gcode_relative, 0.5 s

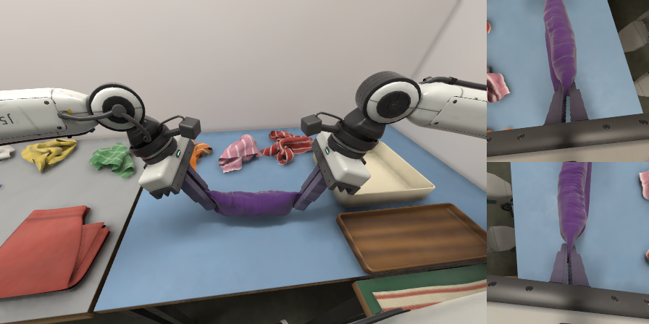R 352 -216 78, 5 25 -97, 94 -33 -4, 4. L 409 -9 79, -9 -38 -92, -96 27 -2, 8. Base. Head -15 42. Camera 151 -22 427, 72 -19 -67, -26 -97 0

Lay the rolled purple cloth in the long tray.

T1 G91 G1 X0.0 Y0.0 Z0.0 A0.0 B0.0 C0.0 S3.0
T2 G91 G1 X0.0 Y0.0 Z0.0 A0.0 B0.0 C0.0 S7.1
M100 (base) 0.0 0.0 -1.9
